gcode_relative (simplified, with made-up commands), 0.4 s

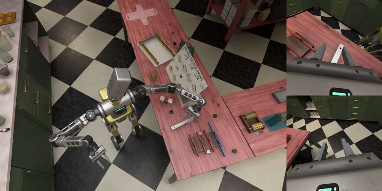R 434 -267 1215, 83 18 -53, 21 -98 0, 46. L 426 449 1079, 20 -80 -56, -97 -24 0, 52. Base. Camera 768 -106 2547, -44 22 -87, 50 87 -3

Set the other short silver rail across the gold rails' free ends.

T2 G91 G1 X-14.5 Y29.0 Z-38.8 A1.9 B0.4 C-11.5 S52.3
